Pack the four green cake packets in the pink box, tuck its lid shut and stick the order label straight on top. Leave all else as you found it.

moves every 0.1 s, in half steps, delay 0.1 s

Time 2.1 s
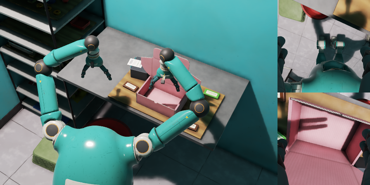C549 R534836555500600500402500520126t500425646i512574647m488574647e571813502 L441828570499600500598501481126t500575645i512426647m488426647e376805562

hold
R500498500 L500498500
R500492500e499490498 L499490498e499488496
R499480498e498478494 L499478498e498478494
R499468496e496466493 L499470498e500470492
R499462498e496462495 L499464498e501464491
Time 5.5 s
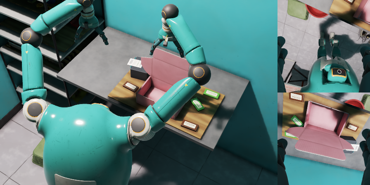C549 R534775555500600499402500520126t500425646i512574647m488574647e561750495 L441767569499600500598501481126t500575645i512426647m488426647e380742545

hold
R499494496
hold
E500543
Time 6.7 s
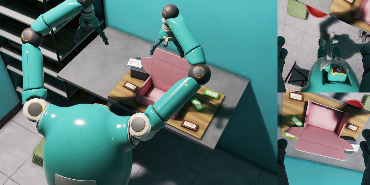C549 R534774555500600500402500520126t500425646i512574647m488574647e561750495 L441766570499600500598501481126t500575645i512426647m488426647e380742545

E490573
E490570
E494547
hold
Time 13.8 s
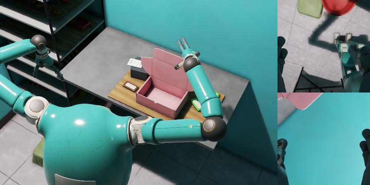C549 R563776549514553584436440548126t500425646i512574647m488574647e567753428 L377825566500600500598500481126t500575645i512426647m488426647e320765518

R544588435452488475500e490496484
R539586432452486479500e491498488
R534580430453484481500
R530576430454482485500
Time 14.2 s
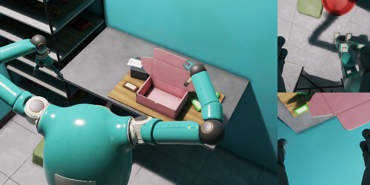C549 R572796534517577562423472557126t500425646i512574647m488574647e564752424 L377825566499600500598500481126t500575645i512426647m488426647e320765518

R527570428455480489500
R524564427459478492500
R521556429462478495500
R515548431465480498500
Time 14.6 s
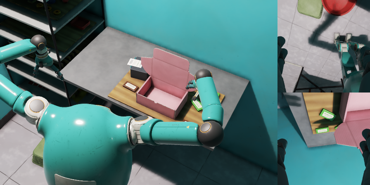C549 R577811517515591538413494549126t500425646i512574647m488574647e562751422 L377825566499600500598500481126t500575645i512426647m488426647e320765518

R510542435467480502500
R507538438469480503500
R505532443474480503500
R502526448476482505500
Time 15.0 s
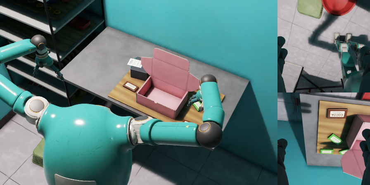C549 R578819503509598518406502535126t500425646i512574647m488574647e561751420 L377825566499600500598500481126t500575645i512426647m488426647e320765518

R500522453479486506500
R497518458483488506500
R498514465488488507500
R498510471489490506500e494492500
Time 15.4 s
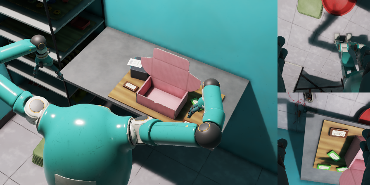C549 R578824493503600505403501525126t500425646i512574647m488574647e560750419 L377825566499600500598500481126t500575645i512426647m488426647e320765518

R498508477491492503500
R498506484492494503500
R498504490
R500502496498498501500
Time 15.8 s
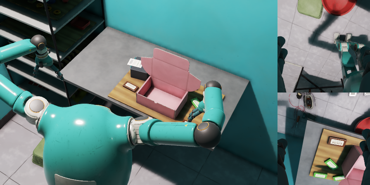C549 R577825489500600500402500521126t500425646i512574647m488574647e559749419 L377825566499600500598500481126t500575645i512426647m488426647e320765518

hold
hold
B501499499
B507496492
B517489481
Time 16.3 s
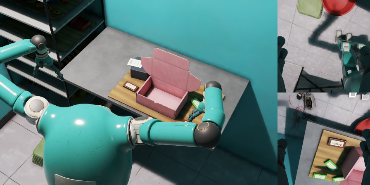C549 R578825489500600500402500520126t500425646i512574647m488574647e560749419 L378825566500600500598500480126t500575645i512426647m488426647e322765520

R504502505 B529481468
R507504508 B539474458
L509502507500500500500 B545470450
L504500503 B548467446
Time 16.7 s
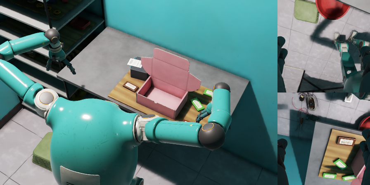C549 R592825486500600500405500531126t500425646i512574647m488574647e568749419 L401825584500600500595500470126t500575645i512426647m488426647e344765547

L499498498 B549466444
B547467446
B543471452
B535476461
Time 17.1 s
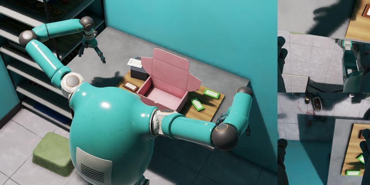C549 R614825478500600500411500546126t500425646i512574647m488574647e578749416 L443825607500600500589500455126t500575645i512426647m488426647e378765579

B526483471
B515490483
hold
hold
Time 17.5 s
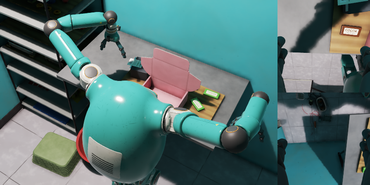C549 R624825474500600500415500553126t500425646i512574647m488574647e582749414 L463825615500600500585500448126t500575645i512426647m488426647e392765589

hold
hold
hold
hold
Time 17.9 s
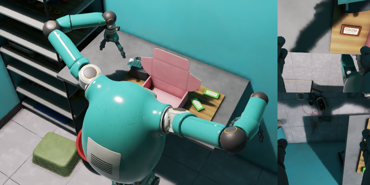C549 R623825473500600500415500553126t500425646i512574647m488574647e582749414 L461825615500600500586500448126t500575645i512426647m488426647e391765589

hold
hold
R493506514501496502500t500507500i500494500m500494500
R483512530503490500500t500512500i500488500m500488500
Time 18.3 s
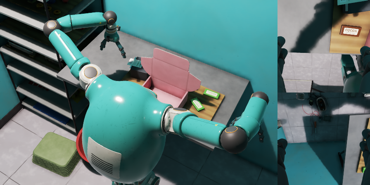C549 R623825474500600500415500552126t500425646i512573647m488573647e583750415 L461825615500600500585500448126t500575645i512426647m488426647e391765589

R472518550506482500500t500511500i500489500m500489500
R465524567507476502500t500509499i500490499m500490499
R458530577507472502500t500507500i500489500m500489500
R456532582508470501500t500506500i500489500m500489500
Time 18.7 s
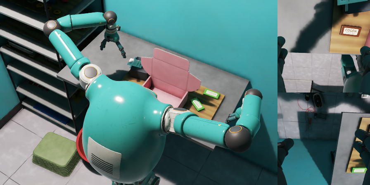C549 R616830486499600504408497539102t500440646i512558647m488558647e591753419 L462825615500600500585500448126t500575645i512426647m488426647e391765589

R455532583510470502500t500506500i500488500m500488500
R455530583510470502500t500506500i500489500m500489500
R455532583510470502500t500507500i500489500m500489500
R455532583510470502500t500508500i500495500m500495500
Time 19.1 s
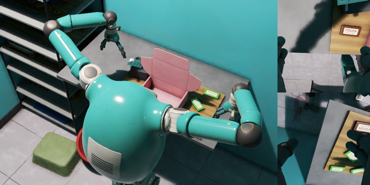C549 R606837505496599510401495516080t500447646i512545647m488545647e605762429 L462825615500600500585500448126t500575645i512426647m488426647e391765589

R455532583510470502500t500509500i500495500m500495500
R455530583510470502500t500509500i500496500m500496500
R456530584510470502500t500504500i500499500m500499500
R456532584508470501500t500504499i500493499m500493499
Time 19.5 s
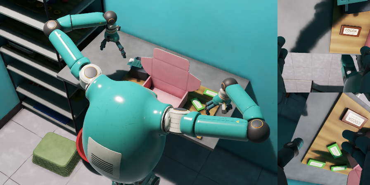C549 R596844523492599515401493492064t500457646i512539647m488539647e618777445 L462825615500600500585500448126t500575645i512426647m488426647e391765589

R456532584510470499500t500503500i500498500m500498500e530562590
R456532582510470502500t500506499i500496499m500496499
R463540576510474502500t500502500i500502500m500502500
R472552569507480502500t500501500
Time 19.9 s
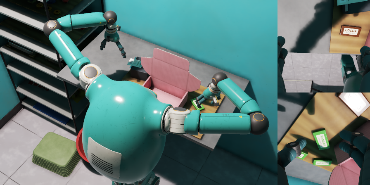C549 R586851542487597518405493469055t500462645i512535646m488535646e623791465 L462825615500600500585500448126t500575645i512426647m488426647e391765589

R484562553503488500500
R498566538
R502554524503500500500
R502536514
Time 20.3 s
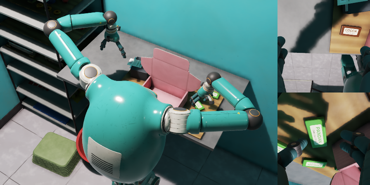C549 R584865553485597519408493462058t500462645i512537646m488537646e622801474 L462825615500600500585500448126t500575645i512426647m488426647e391765589

R502518506
R501506502
hold
hold
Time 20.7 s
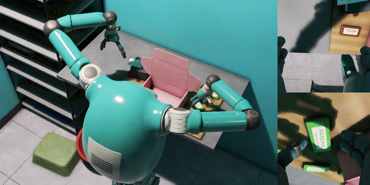C549 R584868554485597520408494462058t500462645i512537646m488537646e622803475 L462825615500600500585500448126t500575645i512426647m488426647e391765589

R500502500500498500500
R501504504500496500500
R501506507500496500500
R501506507500496500500
R501506507500496500500
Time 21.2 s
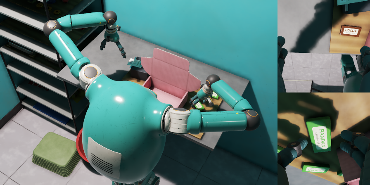C549 R584869555484597520409494460058t500462645i512537646m488537646e622804476 L462825615500600500585500448126t500575645i512426647m488426647e391765589

R501504507500496500500
R502506506
R500510503500498500500
R498512501
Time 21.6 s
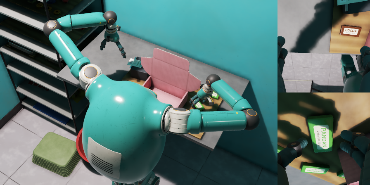C549 R585870557484597519410494457058t500462645i512537646m488537646e621805477 L462825615500600500585500448126t500575645i512426647m488426647e391765589

R500510500
R500510500
R500510500
R500510500
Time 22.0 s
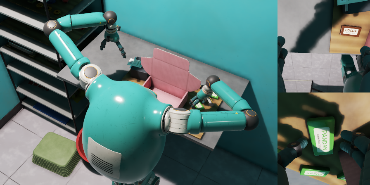C549 R584873557484597519410493457058t500462645i512537646m488537646e621806477 L462825615500600500585500448126t500575645i512426647m488426647e391765589

R500510500
R500510500
R500510500
R500512500
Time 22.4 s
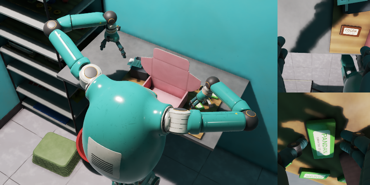C549 R584875557484597519410494457057t500462645i512537646m488537646e621807477 L462825615500600500585500448126t500575645i512426647m488426647e391765589

R500500500
R499498498
hold
hold
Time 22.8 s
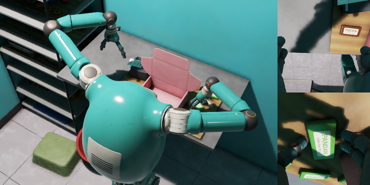C549 R584875557484597519410494457057t500462645i512537646m488537646e621807477 L462825615500600500585500448126t500575645i512426647m488426647e391765589

hold
hold
Rt500506500i500494500m500494500
R500498500t500512500i500488500m500488500
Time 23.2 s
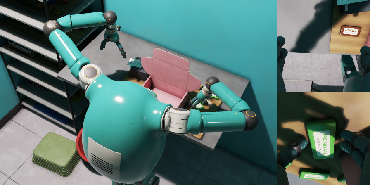C549 R584875557484597519410494457055t500463645i512536646m488536646e621807477 L462825615500600500585500448126t500575645i512426647m488426647e391765589

Rt500512500i500488500m500488500
Rt500511500i500488500m500488500
Rt500502499i500499499m500500499
Rt500504498i500498499m500500499
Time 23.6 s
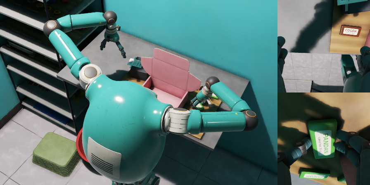C549 R584874557484597519410493457040t500470646i512528647m488527647e621807477 L462825615500600500585500448126t500575645i512426647m488426647e391765589

Rt500505498
Rt500507499i500494499m500496500
R500498500i500493499
R500482500t500506499
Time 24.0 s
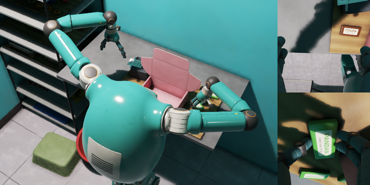C549 R584874557484597519410493457040t500472646i512529647m488528647e621807477 L462825615500600500585500448126t500575645i512426647m488426647e391765589

R500460497
R498436486
R494418474499502498500i500493498m500497499
R481418459499508498500
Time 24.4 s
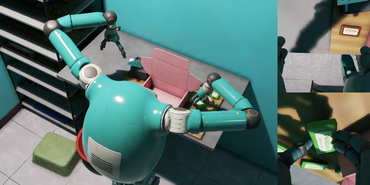C549 R584861554485597519410494458037t500472646i512529647m488525646e622800474 L462825615500600500585500448126t500575645i512426647m488426647e391765589

R464428452500516500500
R439448462500528500500
R415466483500538500500
R404480511498540501500
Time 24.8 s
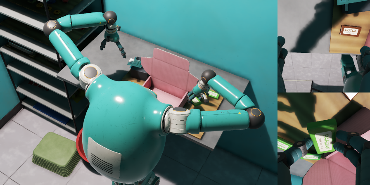C549 R571849546489597522403495476037t500472646i512529646m488524646e622794474 L462825615500600500585500448126t500575645i512426647m488426647e391765589

R402488530498542501500
R404496542498542501500
R407500548501542502500
R406500551501542502500
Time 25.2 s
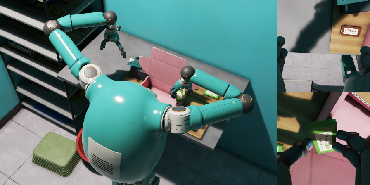C549 R550848555496597525400494507036t500472646i512529646m488523646e615800502 L462825615500600500585500448126t500575645i512426647m488426647e391765589

R406500551500542500500
R408502549500542500500
R410506548500542500500
R418522543501536502500
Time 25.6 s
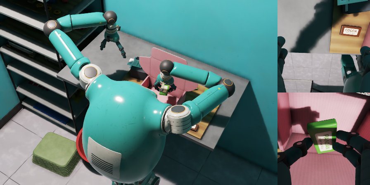C549 R530849566504597524408495538036t500472646i512529646m488523646e597802527 L462825615500600500585500448126t500575645i512426647m488426647e391765589

R435540534501528502500
R463562518500516503500e461532522
R487578506501506502500
R500576500
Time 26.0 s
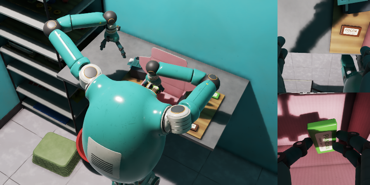C549 R521862571507597524414494551036t500472646i512529646m488523646e587809534 L462825615500600500585500448126t500575645i512426647m488426647e391765589

R500564500
R500546500
R500530500500500500500t500504499i500495499
R502514499t500501500i500498500
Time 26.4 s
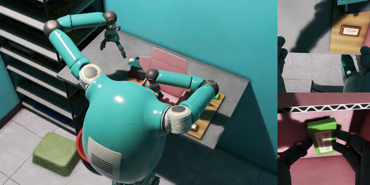C549 R521872571507597524414494551032t500475645i512526646m488523646e587815532 L462825615500600500585500448126t500575645i512426647m488426647e391765589

Rt500496501i500505501m500503500
R502504499t500494500i500507501m500504500
Rt500494500i500508501m500506500
Rt500492500i500509501m500509501
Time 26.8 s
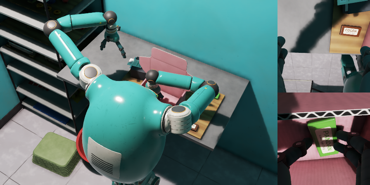C549 R521873571507597524414493551042t500469645i512532646m488525645e587816532 L462825615500600500585500448126t500575645i512426647m488426647e391765589

Rt500492500i500508500m500513501
Ri500503500m500513501
Rm500506500
Rt500499500m500501500
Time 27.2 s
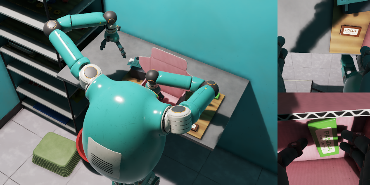C549 R521873571507597524414494551058t500462645i512537647m488538646e587816532 L462825615500600500585500448126t500575645i512426647m488426647e391765589

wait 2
R500482500m500499500
R500460500
R500434500
R505416496499498498500t500496500i500504500m500504500
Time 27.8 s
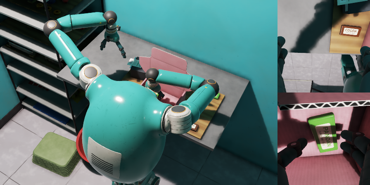C549 R521867571507597524414494551058t500462645i512537647m488537646e587811533 L462825615500600500585500448126t500575645i512426647m488426647e391765589

R528418487497486500500
R553432476496474498500t500496500
R577456467495462497500
R591478459492454496500
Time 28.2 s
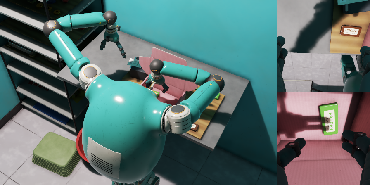C549 R529850567505597523408495538065t500458645i512541647m488541646e598801526 L462825615500600500585500448126t500575645i512426647m488426647e391765589

R596488455492452496500
R596488455493452495500
R596488455493452495500
R597488460490452495500
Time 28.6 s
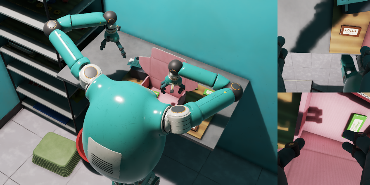C549 R550847557500598519400499503066t500457645i512541647m488541646e614797504 L462825615500600500585500448126t500575645i512426647m488426647e391765589

R602490471490450495500
R603494489492448496500
R603498507492448496500
R600502525493448495500
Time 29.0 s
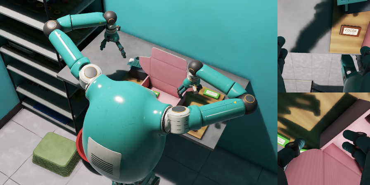C549 R572845552497599512406501466066t500457645i512541647m488541646e621793486 L462825615500600500585500448126t500575645i512426647m488426647e391765589

R594506543493448495500
R588508557492448494500
R576510572492450494500e486502554
R566512581493450495500
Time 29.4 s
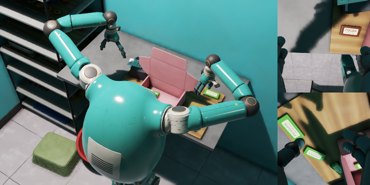C549 R593846562497600505426501433066t500457645i512541647m488541646e619793491 L462825615500600500585500448126t500575645i512426647m488426647e391765589

R557520583493452495500
R548534578495456494500
R531554555496470495500
R514570532500484497500
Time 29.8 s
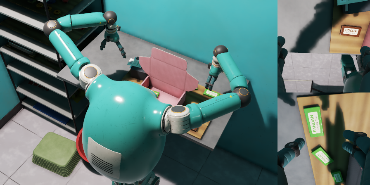C549 R605852578498600499452498412066t500457645i512541647m488541646e613797506 L462825615500600500585500448126t500575645i512426647m488426647e391764589

R503564513
R500542503502498499500
R498520501
R497508500
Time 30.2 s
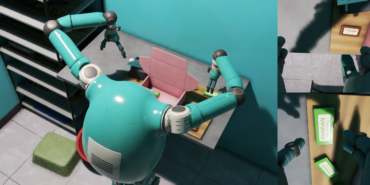C549 R607863581499600499456498410066t500457645i512541647m488541646e612802508 L462825615500600500585500448126t500575645i512426647m488426647e391764589

hold
hold
R502514496500504500500
R502530493500506500500
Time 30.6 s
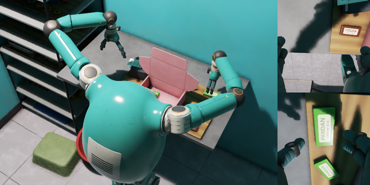C549 R606864581499600499456499410066t500457645i512541647m488541646e612803507 L462825615500600500585500448126t500575645i512426647m488426647e391764589

R499538493500504500500
R499538496500502500500
R499534498
R500526500
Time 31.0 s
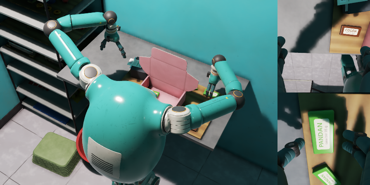C549 R606872580499600499453498412066t500457645i512541647m488541646e612807507 L462825615500600500585500448126t500575645i512426647m488426647e391765589

R500514500
R500504500
hold
Rt500509500i500492500m500492500
Rt500512500i500488500m500488500
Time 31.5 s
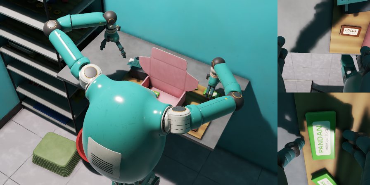C549 R606875580499600499453498412066t500458645i512541647m488541646e612808507 L462825615500600500585500448126t500575645i512426647m488426647e391764589

Rt500512500i500488500m500488500
Rt500512500i500488500m500488500
Rt500505500i500496500m500496500
Rt500503499i500498499
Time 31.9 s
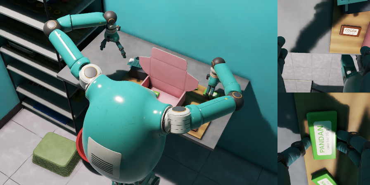C549 R606875580499600499453498412041t500470646i512529647m488529647e612808507 L462825615500600500585500448126t500575645i512426647m488426647e391764589

Rt500505498i500497499m500497499
hold
Rt500507499i500494499m500495499
Rt500506499
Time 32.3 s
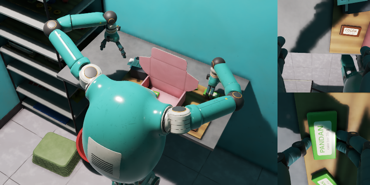C549 R606875580499600499453498412041t500471645i512529647m488529647e612808507 L462825615500600500585500448126t500575645i512426647m488426647e391764589

hold
hold
R500480500
R500458500e506472500
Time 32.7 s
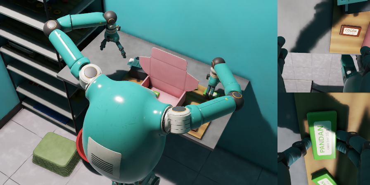C549 R606874580499600499453498412040t500471645i512528647m488529647e612807507 L462825615500600500585500448126t500575645i512426647m488426647e391765589

R500438500
R499428498
R495414491
R486410480
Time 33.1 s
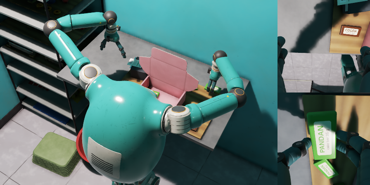C549 R606858579499600499453499412040t500471645i512528647m488529647e614799506 L462825615500600500585500448126t500575645i512426647m488426647e391764589

R467440455500502500500
R448478426
R439500413498502501500e525492440
R437506414e520490443
